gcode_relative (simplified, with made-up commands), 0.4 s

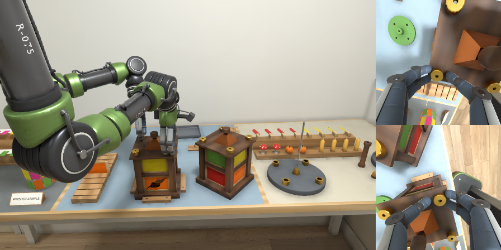R 499 -93 193, -5 -3 -100, -87 -50 5, 28, tips 0 -23 145, 12 22 146, -12 22 146. L 508 66 193, 3 4 -100, -67 -74 -5, 28, tips 0 23 145, 12 -22 146, -12 -22 147. Base. Camera -35 -636 624, 69 59 -42, 64 -77 -4

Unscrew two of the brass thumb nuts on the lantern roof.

T1 G91 G1 X0.0 Y-0.9 Z0.4 A0.0 B0.0 C1.5 S19.1
T1 M100 (thumb) 0.0 4.1 0.0
T1 M100 (index) 0.0 -4.0 0.4
T1 M100 (middle) 0.0 -4.1 0.1
T2 G91 G1 X-0.1 Y0.9 Z-0.7 A0.0 B0.1 C1.4 S16.9
T2 M100 (thumb) 0.0 -6.1 0.3
T2 M100 (index) 0.0 3.9 0.1
T2 M100 (middle) 0.0 7.1 0.1
